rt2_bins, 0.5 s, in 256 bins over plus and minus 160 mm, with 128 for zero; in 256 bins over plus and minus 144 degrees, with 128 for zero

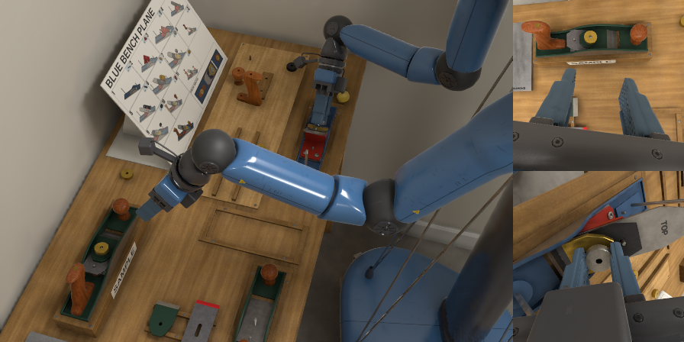R 361 -243 64, 16 69 -71, 31 64 70, 27. L 695 162 254, 57 -5 -82, -38 -90 -21, 50. Base. Camera 455 839 1269, 4 -60 -80, -100 -6 0

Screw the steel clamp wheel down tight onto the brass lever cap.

0 128 128 128 128 128 128 140 128 128 128 128 128 128 120 128 128 128
